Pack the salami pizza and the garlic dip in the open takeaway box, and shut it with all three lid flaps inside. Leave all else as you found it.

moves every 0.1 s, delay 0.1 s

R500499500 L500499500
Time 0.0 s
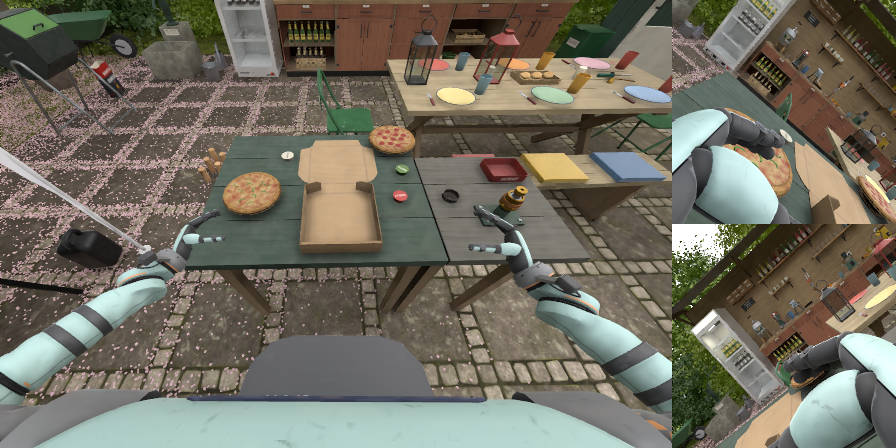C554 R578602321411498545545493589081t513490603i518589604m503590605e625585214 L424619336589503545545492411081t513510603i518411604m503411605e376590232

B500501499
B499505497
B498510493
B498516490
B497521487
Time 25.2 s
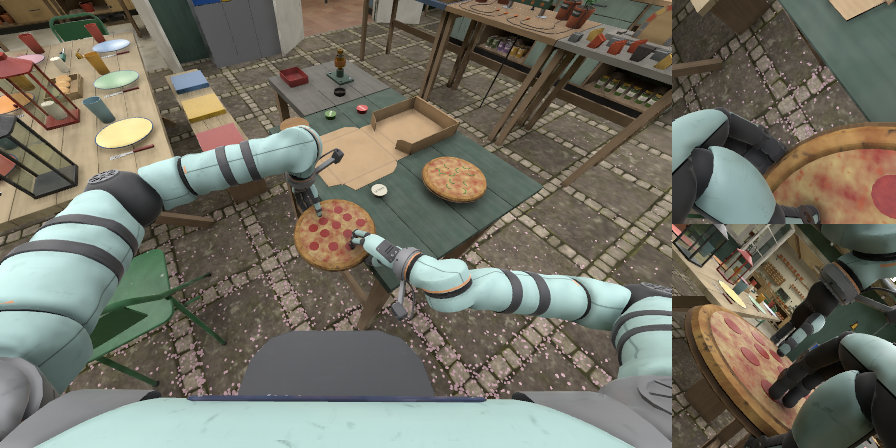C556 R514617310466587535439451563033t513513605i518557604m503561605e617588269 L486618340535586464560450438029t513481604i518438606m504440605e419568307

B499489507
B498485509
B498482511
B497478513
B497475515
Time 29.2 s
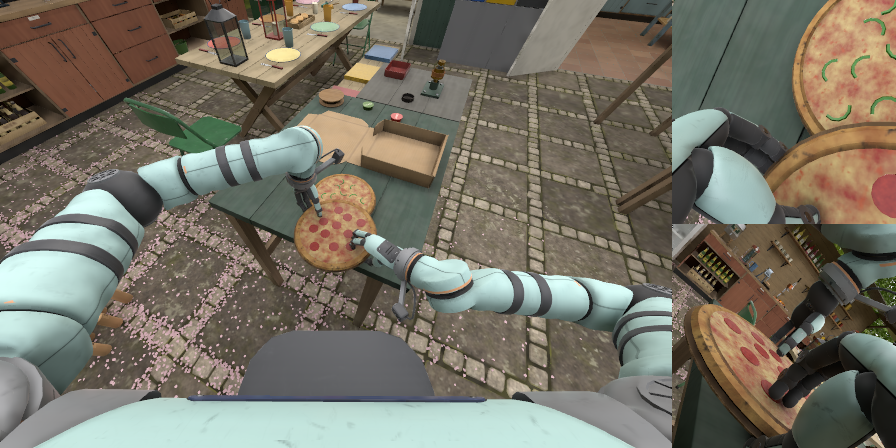C556 R514617310466587535439451562033t513513605i518556604m503561605e619588270 L486618339535587464560450438029t513481604i518438606m504440605e420568305

B494438537
B494441536
B494443535
B494445533
B495448532
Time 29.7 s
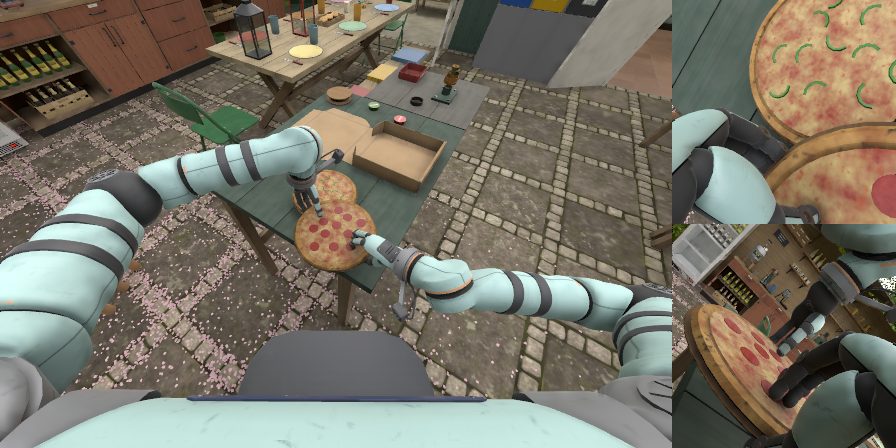C556 R514617310466587535439451562033t513513605i518556604m503561605e616588268 L486618339535587464560450438029t513481604i518438606m504440605e418568307

B495451530
B495453528
B495456526
B496459525
B496462523
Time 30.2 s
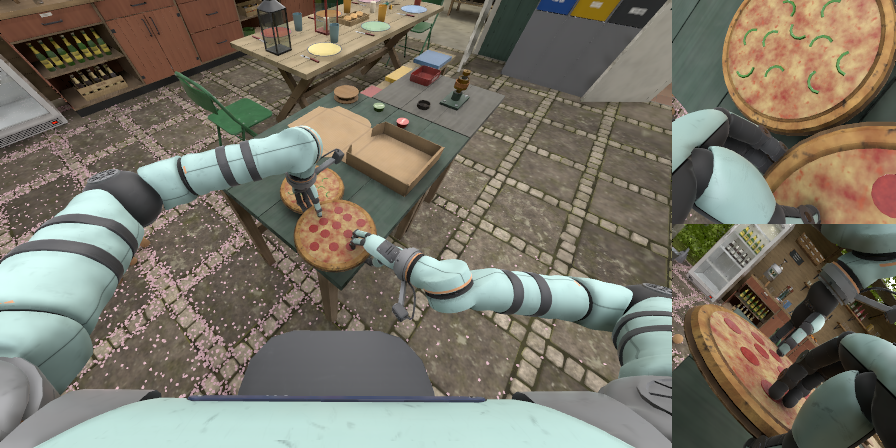C556 R514617310466587535439451562033t513513605i518556604m503561605e616588268 L486618339535587464560450438029t513481604i518438606m504440605e418568306

B496466521
B496469519
B497472517
B497476515
B497479512
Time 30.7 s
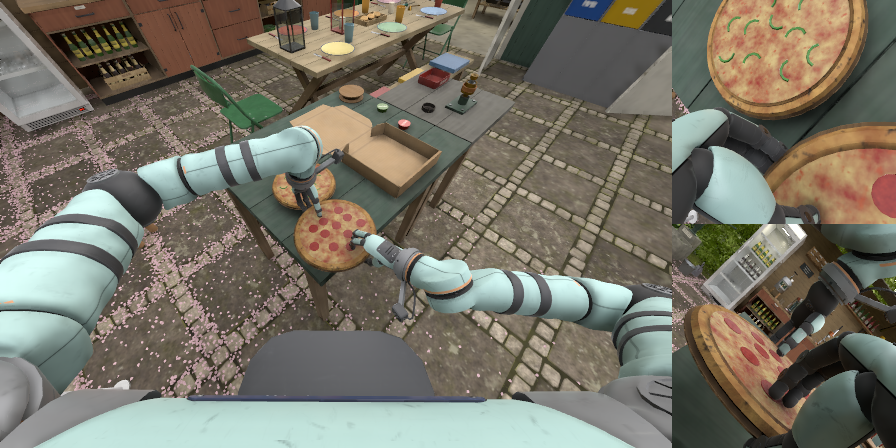C556 R514617310466587535439451562033t513513605i518556604m503561605e616588268 L486618339535587464560450438029t513481604i518438606m504440605e418568306

B498483510
B499486509
B499490506
B499494504
hold
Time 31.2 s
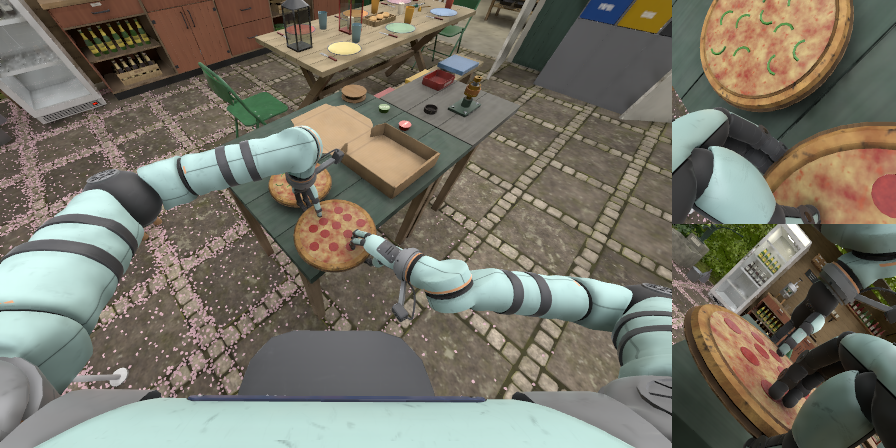C556 R514617310466587535439451562033t513513605i518556604m503561605e616588268 L486618339535587464560450438029t513481604i518438606m504440605e417568306

B501497502
B504493504
B507487508
B510481512
B514476516
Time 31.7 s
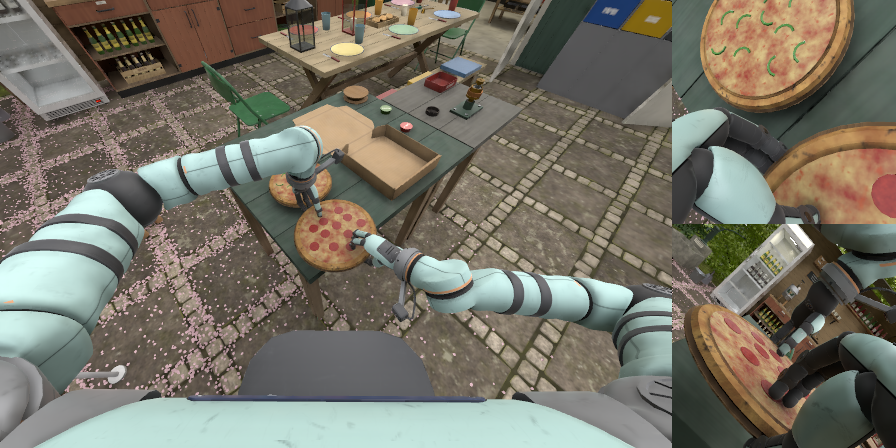C556 R515617310466587535439451562033t513513605i518556604m503561605e619588270 L487618339535586464560450438029t513481604i518438606m504440605e420568307

B518471519
B520466522
B523461525
B526457528
B528453530
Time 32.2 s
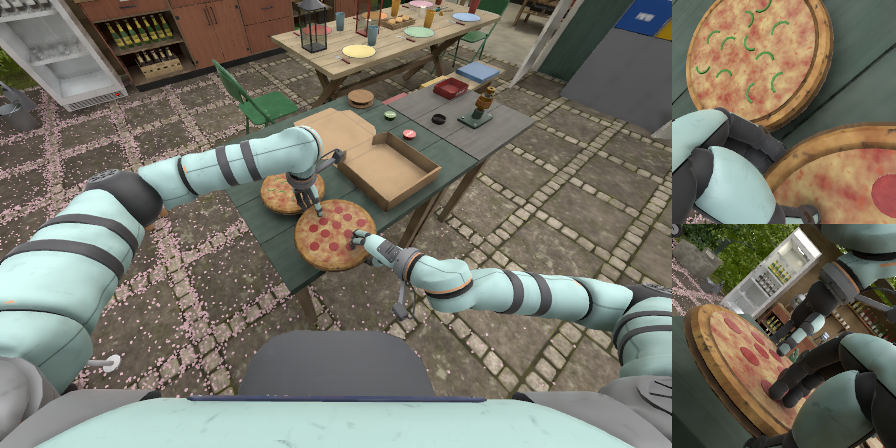C556 R514617310466587535439451562033t513513605i518556604m503561605e617588268 L487618339535586464560450438029t513481604i518438606m504440605e419568307

B530450532
B532447535
B533445537
B535443538
B536441538
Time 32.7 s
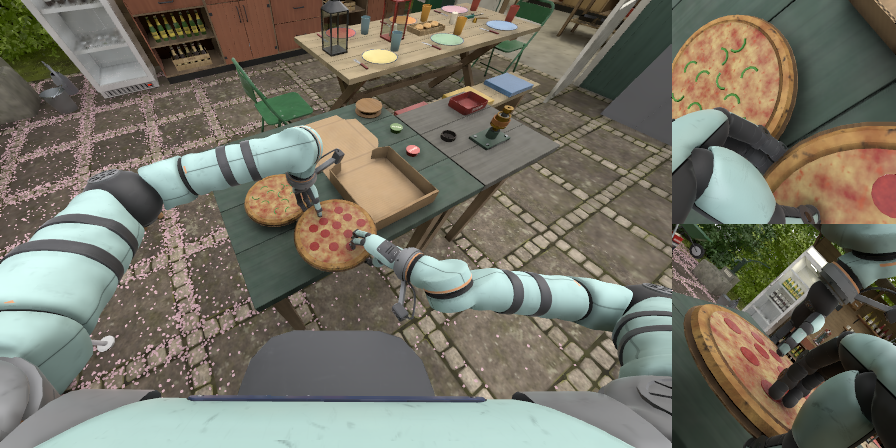C556 R514617310466587535439451562033t513513605i518556604m503561605e617588268 L486618339535586464560450438029t513481604i518438606m504440605e418568307

B537440539
B537440539
B537440539
B536440539
B535441539
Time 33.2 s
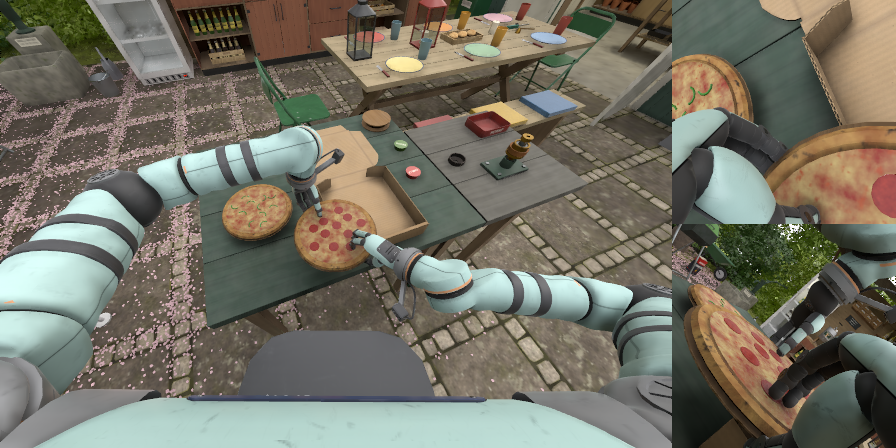C556 R514617310466587535439451562033t513513605i518556604m503561605e616588268 L486618339535587464560450438029t513481604i518438606m504440605e418568306

B534444537
B533446535
B532448534
B530452532
B527455529
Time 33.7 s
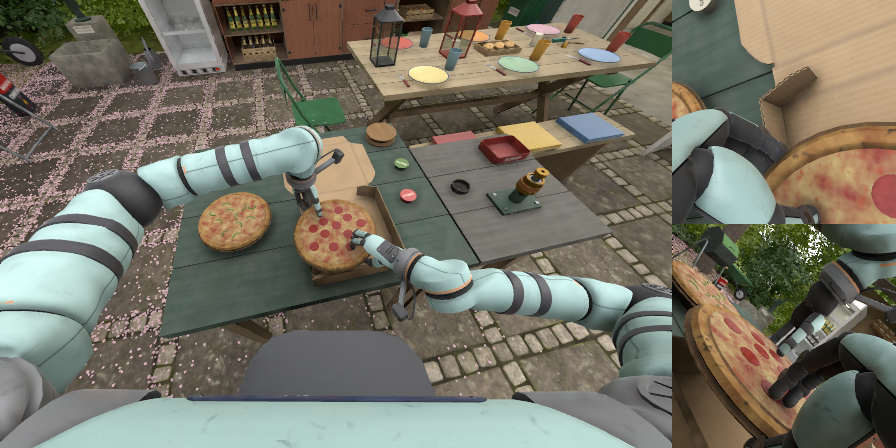C556 R514617310466587535439451562033t513513605i518556604m503561605e616588268 L486618339535587464560450438029t513481604i518438606m504440605e417568306

B524459526
B521464524
B518469521
B516473517
B513478514
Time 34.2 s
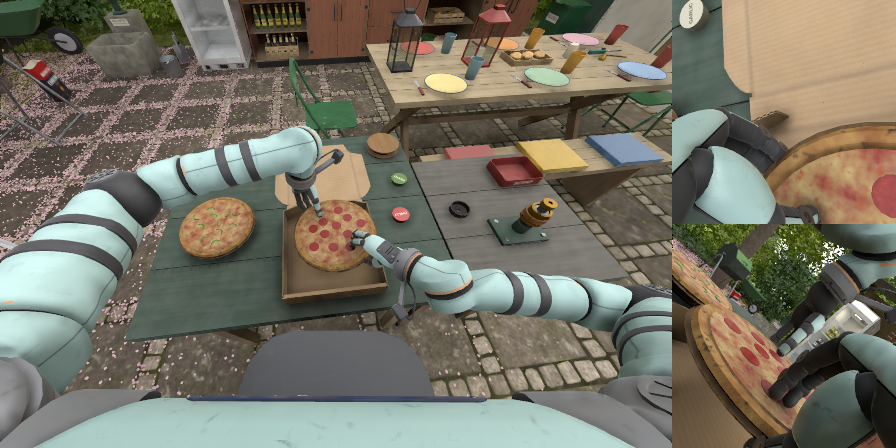C556 R514617309466587535439451562033t513513605i518556604m503561605e617588269 L486618339535587464560450438029t513481604i518438606m504440605e418568306

B509484510
B506490507
hold
hold
hold
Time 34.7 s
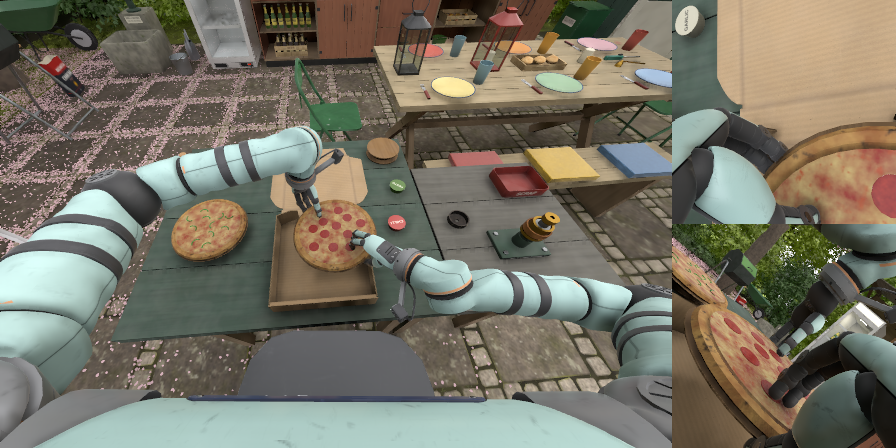C556 R514617309466587535439451563033t513513605i518556604m503561605e615588267 L486618338535587464560450438029t513481604i518438606m504440605e417568306

hold
hold
R497500498500499500500 L496500497500499500500
R492501496500498500500 L490501494500498500500
R487502494500497500500 L483502491501497501500
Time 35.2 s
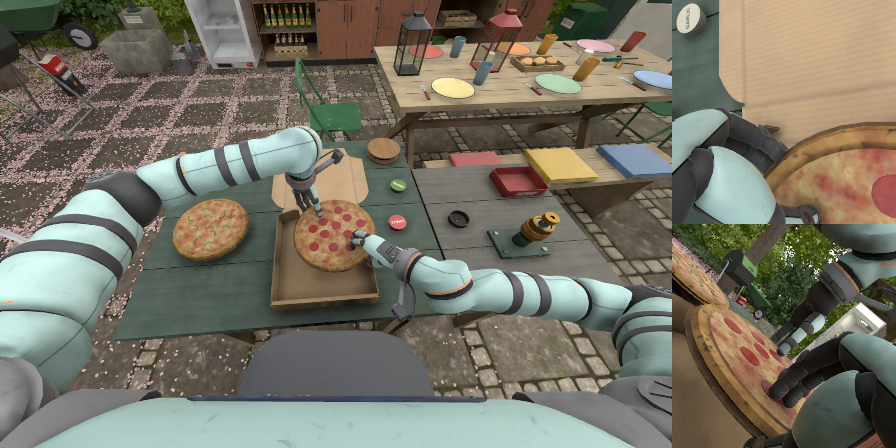C556 R513618309466587535439451562033t513513605i518557604m503561605e616588268 L485618338536586464560449439028t513481604i518438606m504440605e417568306

R483503492501496500500 L479503488501496501500
R484505492501496500500 L480505489500496500500
R488508494500497500500 L484508491500497500500
R494512497500498500500 L491512495
R498517498 L496517498t500497499i500506499
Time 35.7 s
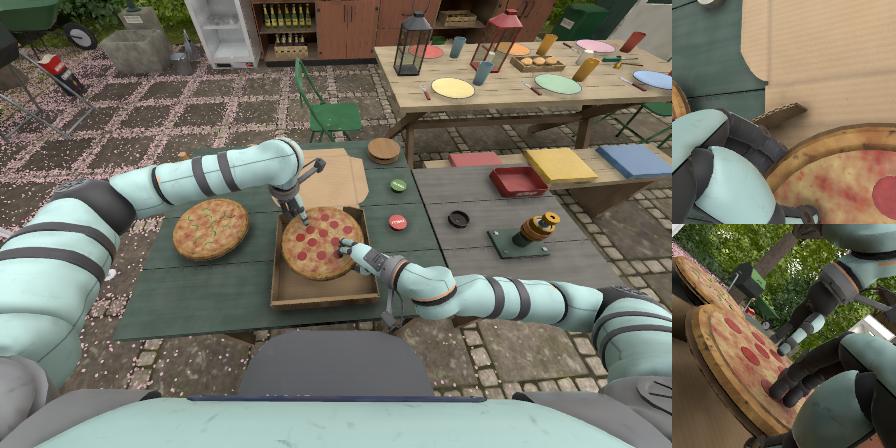C556 R507621306463587534436450558033t513514605i518557604m503562605e612594269 L477621334538586467564450442028t513481604i518439606m504440605e408568302

R499520499 L499520499500500501500
R500521499499500500500e497506495 L500521499e504518495
R500519499 L499520499
R500517499 L499518499
R499512499 L499513500
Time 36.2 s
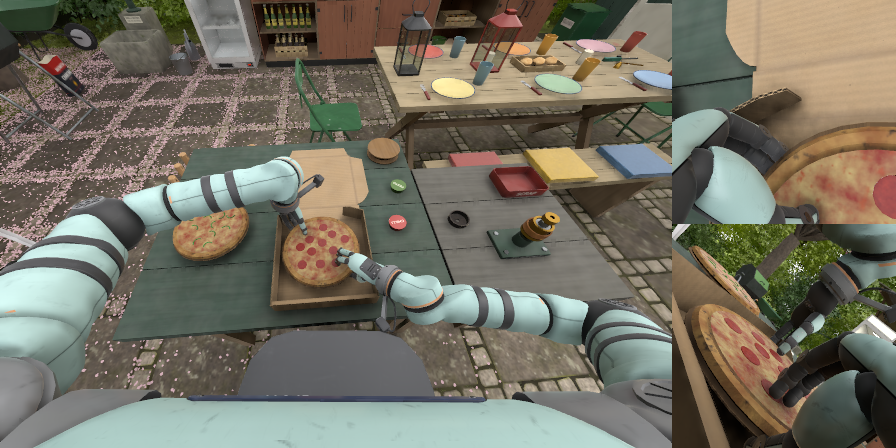C556 R506632306462586533435450557033t513514605i518557604m503562605e610598265 L476632333537586466565450443028t513480604i518439605m504441605e409576299

R499506499 L499507500
R500502500
R500501500 L500500499
hold
hold
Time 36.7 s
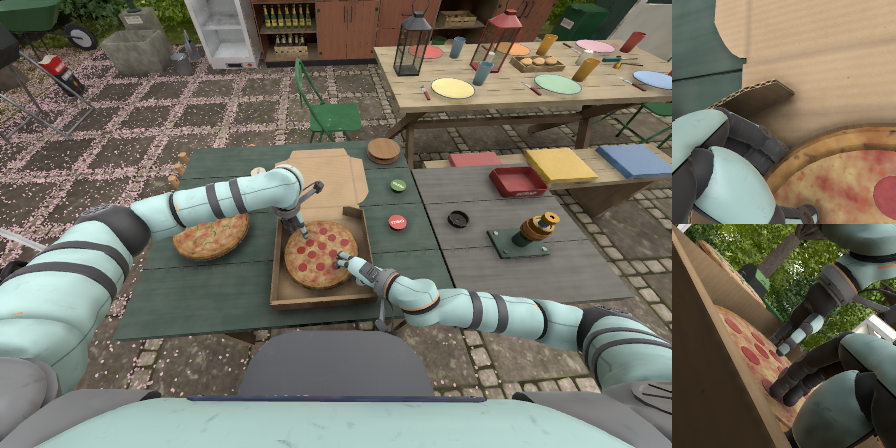C556 R506636306462586533435450557032t513516604i518558604m503563605e610600263 L476636334537586466565450443028t512480604i518439605m504441605e409579299

R499500500499500498500t500505499i500498500 L500499499502500501500t500498500i499505499
R499500500498500497500t500502500i500499500m500499500 L500499499503500503500t500499500i500502500
R499501501496500496500t500499500i500501500m500501500 L500499499504500505500t500501500i500499500m500499500
R498501501495500494500t500499500i500502500m500502500 L500499498506500506500t500502500m500499500
R498501500495500493500t500498500i500502500m500502500 L500499498507500507500t500503500i500499500m500498500
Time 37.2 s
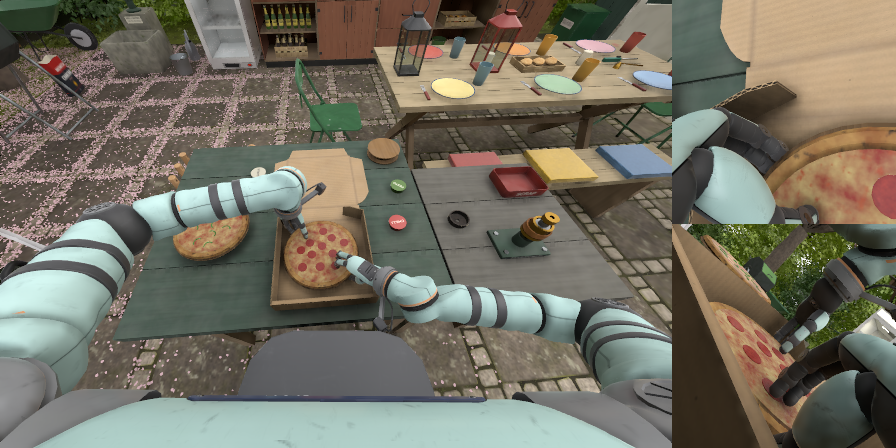C556 R506636306466589530433455559033t513515604i518559604m503563605e609599266 L476636334534589470567455441031t512481603i518436606m503439605e410578299

R499501500494500493500t500497500i500503500m500503500 L501500498507500508500i500499500m500499500
R500500500494500493500t500493500i500508500m500506500 L501500498506500507500t500506501i500497500m500495500
R500499499495500494500t501485500i500513501m500510500 L499499499505500505500t501513501i499491499m500488499
R500498498497500496500t500479500i500515501m500512500 L498497500503500503500t501521500i499483499m500481499
R501497497t500479499i500511501 L498493501501500502500t501520500i499476498m500476498
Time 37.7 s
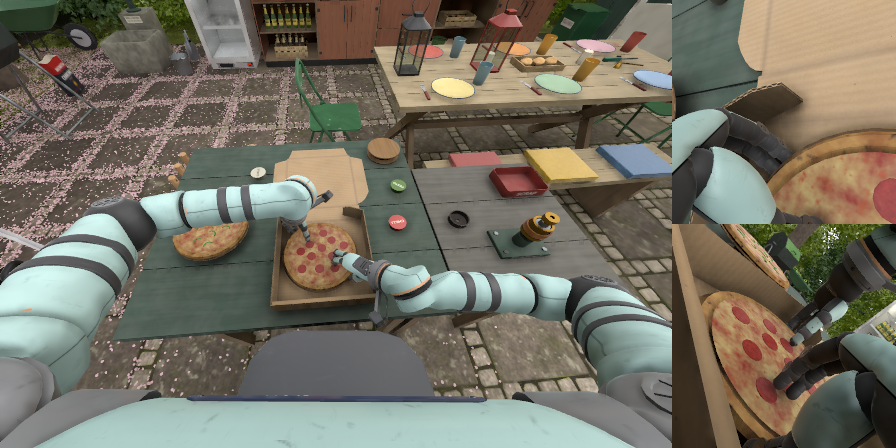C556 R506636306477595521429469563052t513508605i518572606m503574605e606595275 L475636333524595480571469437056t513495605i518427605m503426605e412577301

R501490497t500481498i500506500 L498483500t500513500m500486500
R502482498t500485497 L499473500t500505500i500493499m500495500
R501470499t500501500e503484513 L498466502501500500500i500502501m500502501
R500463502500499499500t500507501 L495464506502501500500i500505501
R501468512502495497500t500509502 L487473517504502499500i500504501e488490498
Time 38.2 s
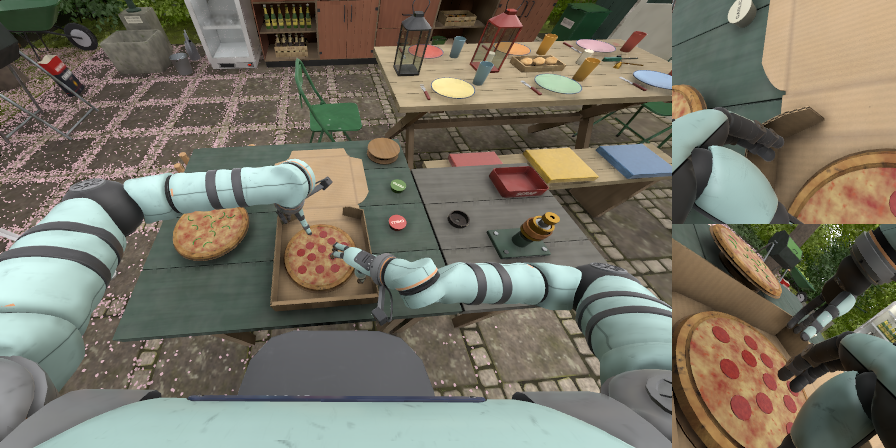C556 R506627306477595520428469563073t513492603i518578606m503578605e607591278 L474624335523595481571470436081t513507604i517411604m503413605e411569303

R503477523503490494500 L479485528507504497500
R505487535504485491500 L473494537509506497500
R506494545506481489500 L469498541510506497500
R507497548507480489500 L468500542511506496500
R508497548506480489500 L469500542512506496500
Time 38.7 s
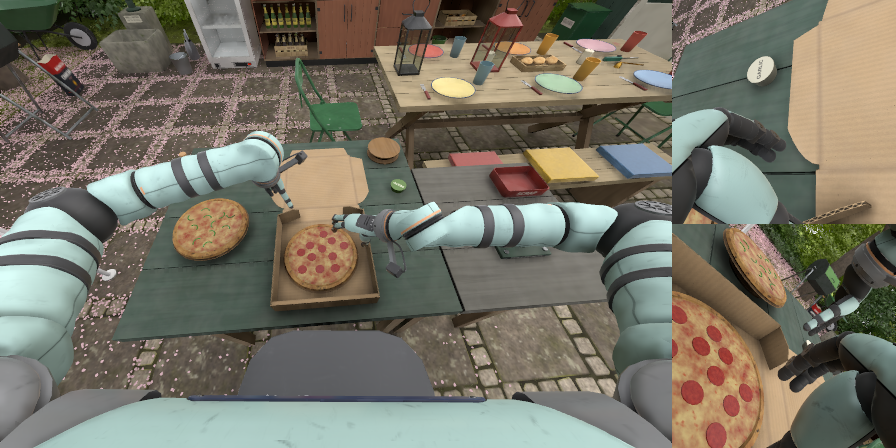C556 R510618326487596524409479536066t513500605i518578606m503578605e607563294 L459618356528596494562477425080t513507604i517414605m503414605e401570297

R508497545506480489500e474438527 L470499540512506497500
R507498542505481490500e460432527 L472500538511506497500
R506497538505485491500e462452520 L475500533509505497500
R505497534506488492500 L478500529508504498500
R505500526505489493500 L481500527508504498500
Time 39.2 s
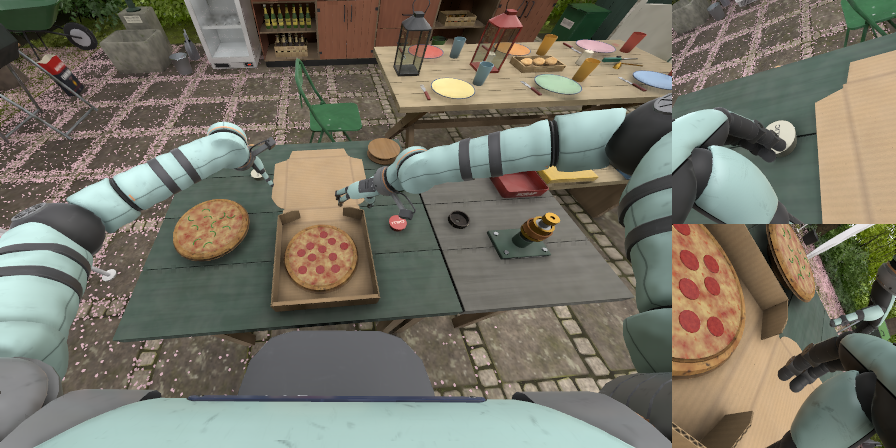C556 R514618350496595531400495504066t513500605i518578606m503578605e593539305 L445619377533594507553488416080t513507604i517414605m503414605e398572293

R505503519503490495500 L480499530509504497500
R504507513502493497500 L475500535510505497500
R502507506501496499500 L475500533510505498500
R500502501 L481500525508503498500
L489500514505502498500
